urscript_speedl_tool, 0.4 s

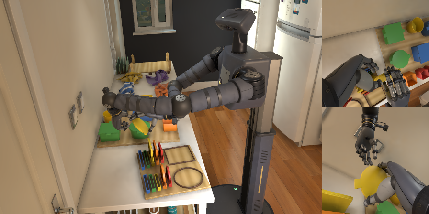R -148 730 1233, -70 71 -5, -71 -70 4, 96, tips 16 -11 123, 21 111 121, 4 108 124, -13 106 122, -28 104 103. L -197 675 1191, 65 54 54, 64 -77 -1, 30, tips 15 -25 124, 24 -69 125, 6 -69 125, -10 -40 66, -21 -39 60. Base. Camera 894, -2 45 89, 100 5 0

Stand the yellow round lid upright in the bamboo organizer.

speedl(in_tool([0.000, 0.000, 0.000, 0.00, 0.00, 0.00]), a=5) # right
rq_move(16) # right
set_thumb([0.000, 0.000, 0.000]) # right
set_index([0.000, 0.000, 0.000]) # right
set_middle([0.000, 0.000, 0.000]) # right
set_ring([0.000, 0.000, 0.000]) # right
set_little([0.000, 0.000, 0.000]) # right
speedl(in_tool([0.003, 0.000, 0.069, -0.01, -0.02, 0.01]), a=5) # left
rq_move(177) # left
set_thumb([0.000, 0.000, 0.000]) # left
set_index([0.000, 0.000, 0.000]) # left
set_middle([0.000, 0.000, 0.000]) # left
set_ring([0.000, 0.000, 0.000]) # left
set_little([0.000, 0.000, 0.000]) # left
set_base([0.000, 0.000, 0.000])
